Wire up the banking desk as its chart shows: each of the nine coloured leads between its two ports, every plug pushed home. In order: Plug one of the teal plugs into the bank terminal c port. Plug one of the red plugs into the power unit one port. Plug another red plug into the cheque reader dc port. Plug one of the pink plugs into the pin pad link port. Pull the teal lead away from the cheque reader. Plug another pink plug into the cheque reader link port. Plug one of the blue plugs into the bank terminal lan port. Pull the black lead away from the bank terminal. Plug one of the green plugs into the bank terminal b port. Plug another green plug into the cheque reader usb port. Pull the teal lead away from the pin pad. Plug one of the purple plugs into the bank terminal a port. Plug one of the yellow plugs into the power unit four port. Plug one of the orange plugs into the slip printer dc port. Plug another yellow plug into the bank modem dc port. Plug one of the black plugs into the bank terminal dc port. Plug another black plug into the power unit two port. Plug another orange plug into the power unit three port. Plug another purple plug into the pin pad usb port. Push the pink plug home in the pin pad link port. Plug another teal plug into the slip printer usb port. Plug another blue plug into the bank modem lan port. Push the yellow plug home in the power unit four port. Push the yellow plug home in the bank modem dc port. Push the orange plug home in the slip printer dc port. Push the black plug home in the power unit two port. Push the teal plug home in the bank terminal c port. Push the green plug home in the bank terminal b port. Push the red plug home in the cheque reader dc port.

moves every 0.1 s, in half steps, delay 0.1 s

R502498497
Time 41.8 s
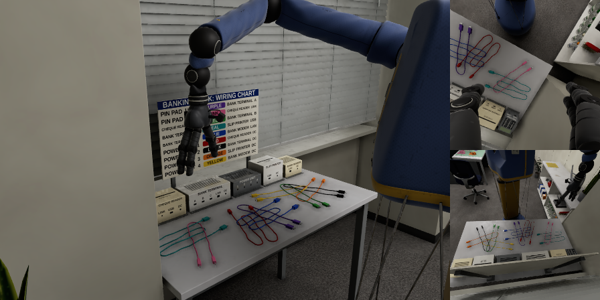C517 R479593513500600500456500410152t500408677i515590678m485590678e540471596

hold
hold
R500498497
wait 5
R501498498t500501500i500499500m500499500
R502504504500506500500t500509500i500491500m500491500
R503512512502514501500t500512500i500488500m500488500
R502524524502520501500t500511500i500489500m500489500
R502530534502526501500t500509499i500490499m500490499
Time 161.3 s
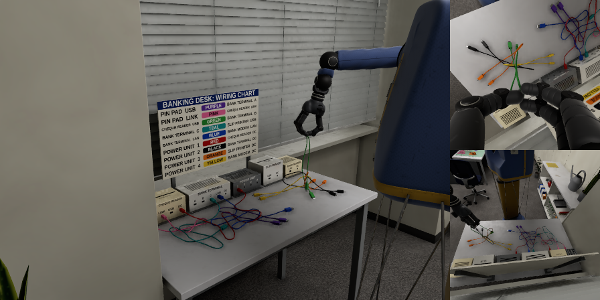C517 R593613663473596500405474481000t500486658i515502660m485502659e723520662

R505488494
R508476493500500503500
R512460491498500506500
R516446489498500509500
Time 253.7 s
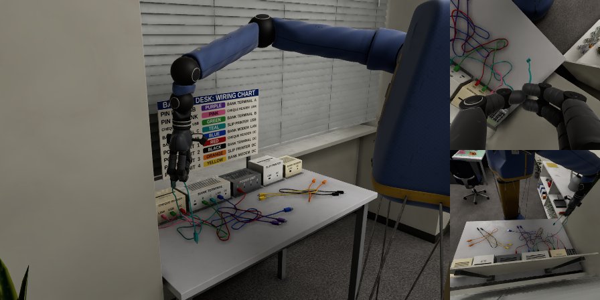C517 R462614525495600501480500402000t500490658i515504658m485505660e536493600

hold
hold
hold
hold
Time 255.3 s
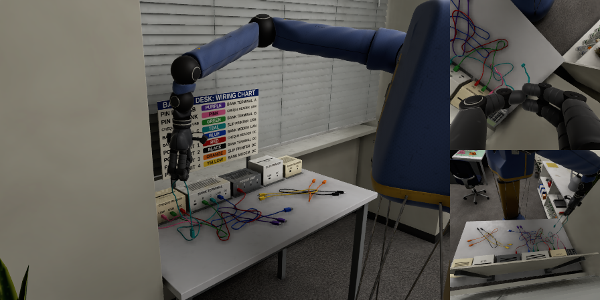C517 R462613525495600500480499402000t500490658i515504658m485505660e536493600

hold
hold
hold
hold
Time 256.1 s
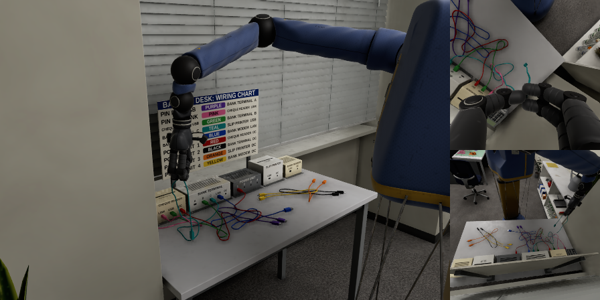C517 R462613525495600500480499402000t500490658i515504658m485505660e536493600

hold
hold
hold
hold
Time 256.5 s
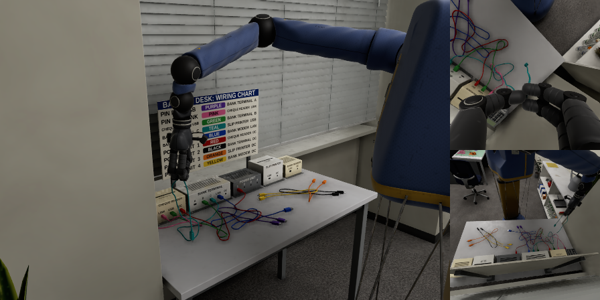C517 R462613525495600500480499402000t500490658i515504658m485505660e536493600

hold
hold
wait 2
R504498498
R511500498502498501500
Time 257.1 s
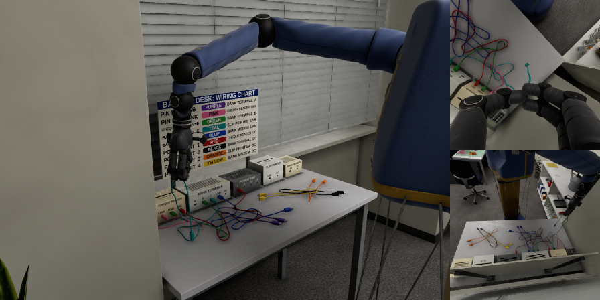C517 R462613525495600500480499402000t500490658i515504658m485505660e536493600

R520502500502496501500e504496505
R529504502500494500500
R539506504500494500500
R548508506500492500500
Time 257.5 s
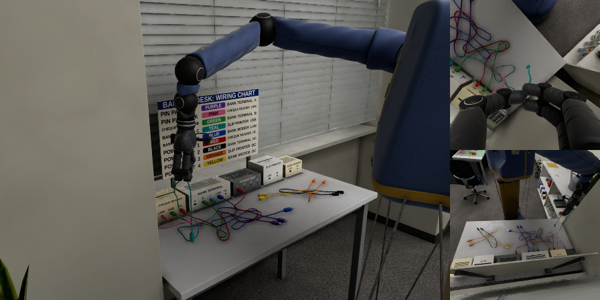C517 R466614525495600501483500401000t500490658i515504658m485505660e537492602

R558510509500490500500
R568514509501488498500
R576518509501486498500e523504540
R581520508500484497500e524506541
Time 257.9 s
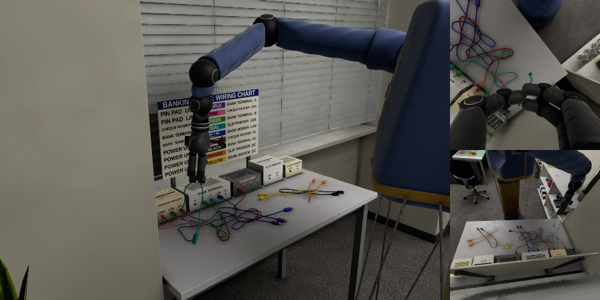C517 R478617528495600500490500400000t500490658i515504658m485505660e542493610

R576522509498486499500e524510538
R566526505500488500500e519514532
R554528501501488498500
R545532494500490497500
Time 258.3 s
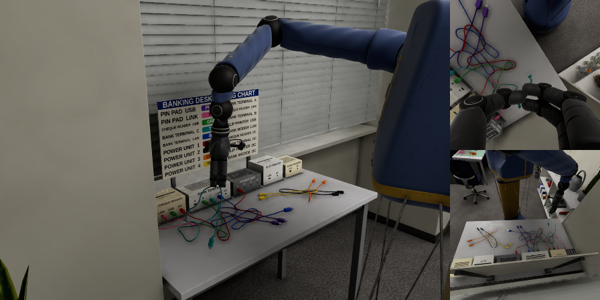C517 R494622530494600500501500400000t500490658i515504658m485505660e546494617

R530538487500492497500
R518542483500494500500
R500546477
R490550470500498500500
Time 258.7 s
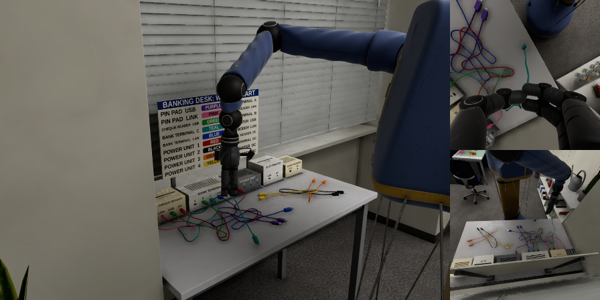C517 R500631528495600499507500400000t500490658i515504658m485505660e546499618

R481552466
R475554464e472540464
R470556460
R468556459
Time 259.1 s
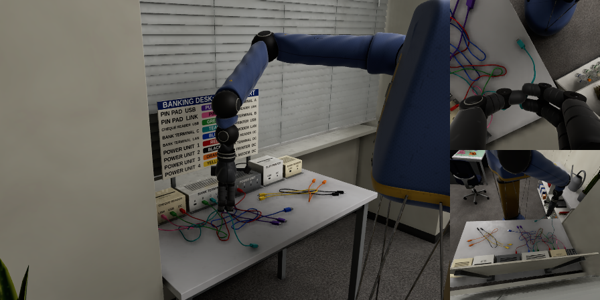C517 R497642522496600499508499400000t500490658i515504658m485505660e540508611

R468554459
R468552459
R466552459
R466552459e477540450
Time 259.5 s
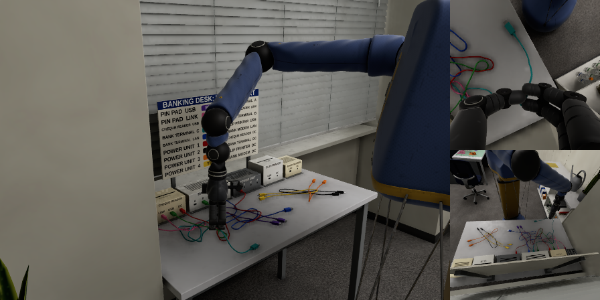C517 R489655513496600499508499400000t500490658i515504658m485505660e534518601

R468550459
R468548459
R469546462
R470544463
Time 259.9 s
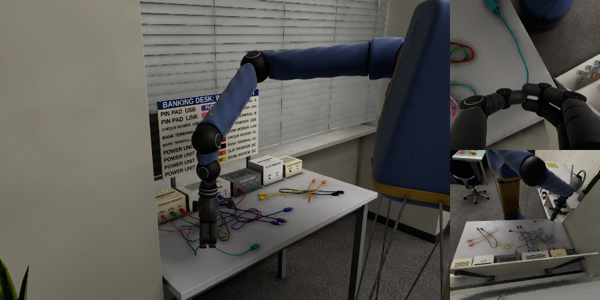C517 R482666505496600499508500400000t500490658i515504658m485505660e529527590

R474542465
R477540468
R479534474
R484528478e492524467
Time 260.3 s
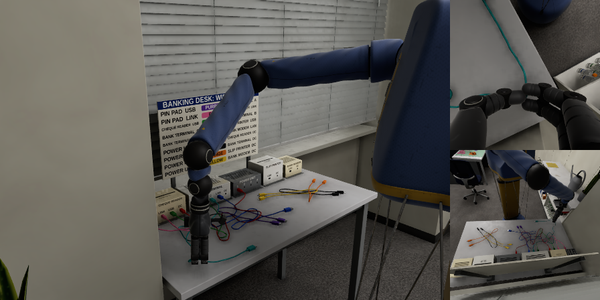C517 R476676498496600499508499400000t500490658i515504658m485505660e526535580

R486522482e493516472
R491518486
R494514491
R498508493
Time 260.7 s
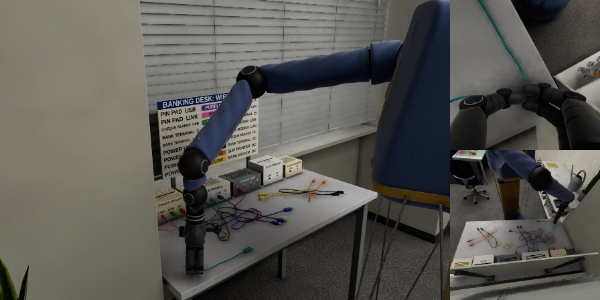C517 R473682494496600499508500400000t500490658i515504658m485505660e525539575

R500506497
hold
R501500498t500500499i500505501m500501499
Rt500492500i500513502m500510500
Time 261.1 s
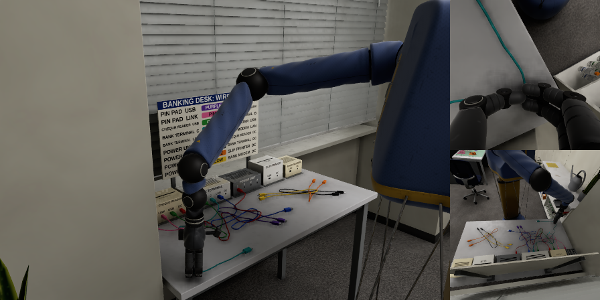C517 R472683494495600499508500400000t500490658i515504658m485505660e525540574

Rt500486501i500518502m500517500
Rt500486502i500517502m500517500
Rt500491501i500510501m500511500
Rt500497500
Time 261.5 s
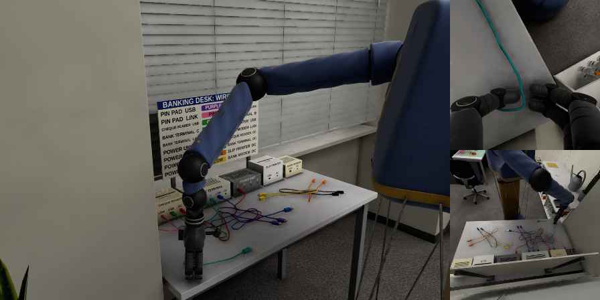C517 R472683494495600499508499400017t500479659i515519660m485519660e525540574

Ri500501500m500501500
hold
hold
R501490498
R501450498
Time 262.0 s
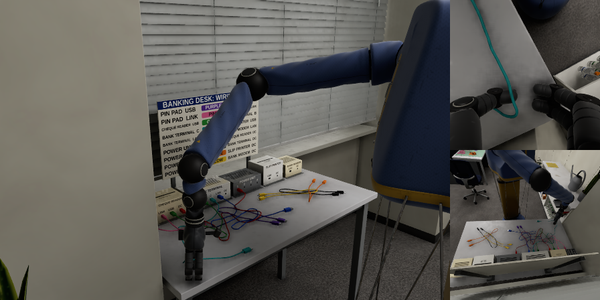C517 R472683494495600499508499400025t500475659i515523660m485523660e525540574

R501412498
R501430498e495454506
Re497482498
hold
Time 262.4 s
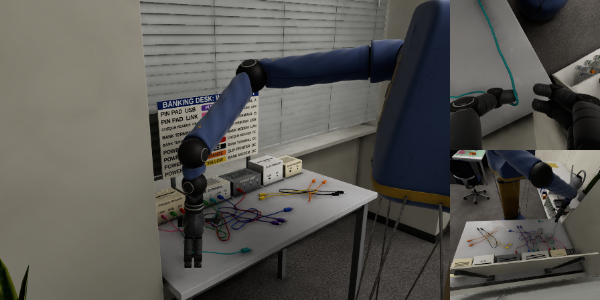C517 R472671494495600499508500400025t500475659i515523660m485523660e525532576

hold
hold
hold
R501496498
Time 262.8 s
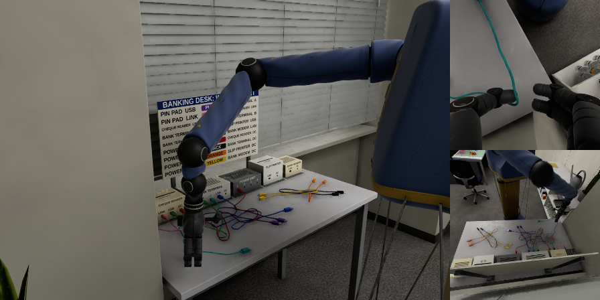C517 R472671494495600499508499400025t500475659i515523660m485523660e525532576

R501498498504500501500t500493500i500508500m500507500
R501500498512500501500
R501506498526502502500e484508431
R501510498540502503500e478520389
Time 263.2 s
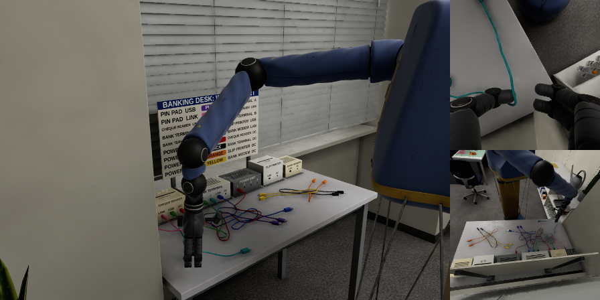C517 R472671494495600503508503400034t500471659i515528660m485528660e524531573

R501514498549502504500e478530359
R500512500552502504500t500499500e485532346
R502508504546502505500e495534366
R502504507532502504500e502534414
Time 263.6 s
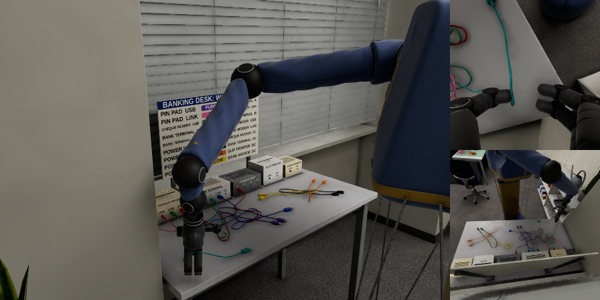C517 R472674495493594533506533406039t500468659i515531660m485530660e520536548

hold
hold
hold
hold
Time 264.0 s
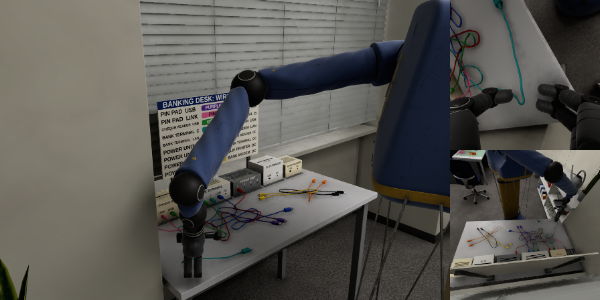C517 R472675497492589546505546411040t500468659i515531660m485530660e520540538

hold
R503496500
hold
hold
